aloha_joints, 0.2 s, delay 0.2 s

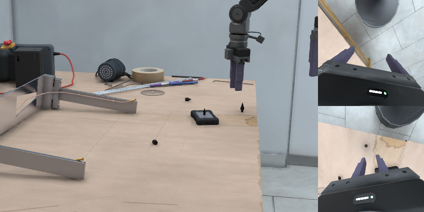R joints 69 -2 4 120 -11 45 -38, 205 -552 104, 0 0 -100, 35 94 0, 36. L joints -52 18 -19 101 -11 73 37, 417 11 262, 0 0 -100, 0 100 0, 110. Torso joints 497. Camera 1532 817 518, -56 -79 -25, -81 58 1
[-0.902, 0.322, -0.337, 1.770, -0.195, 1.266, 0.649, 1.00, 1.204, -0.041, 0.071, 2.087, -0.199, 0.780, -0.661, 0.32, 0.497]

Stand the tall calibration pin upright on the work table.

[-0.902, 0.322, -0.337, 1.771, -0.196, 1.265, 0.649, 1.00, 1.244, -0.010, 0.002, 2.148, -0.185, 0.673, -0.793, 0.32, 0.497]
